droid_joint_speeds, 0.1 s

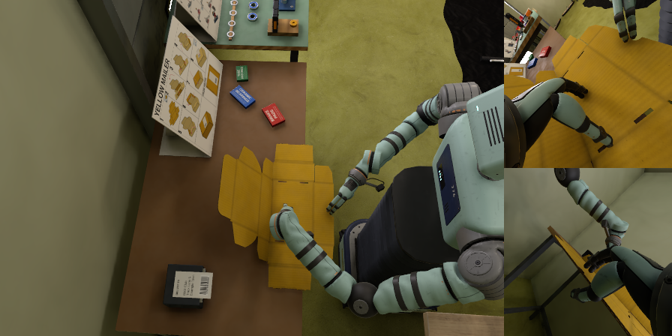R joints -4 30 -37 120 32 -17 -7, 351 -39 819, 46 48 -74, 52 54 67, 45, tips 13 11 105, 18 68 106, 4 69 105. L joints 58 22 -42 74 97 -95 -17, 513 31 843, 2 18 -98, 3 98 18, 81, tips 13 11 103, 18 -89 104, 4 -87 105. Torso joints 252. Base. Camera 556 454 2183, 5 -42 -90, -100 -4 -4

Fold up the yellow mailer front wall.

[0.00, 0.00, 0.00, 0.00, 0.00, 0.00, 0.00, 0.45, 0.000, 0.000, 0.000, 0.000, 0.000, 0.000, 0.000, 0.000, 0.000, 0.00, 0.00, 0.00, 0.00, 0.00, 0.00, 0.00, 0.00, 0.000, 0.000, 0.000, 0.000, 0.000, 0.000, 0.001, -0.011, 0.003, 0.000, 0.000, 0.000, 0.00]
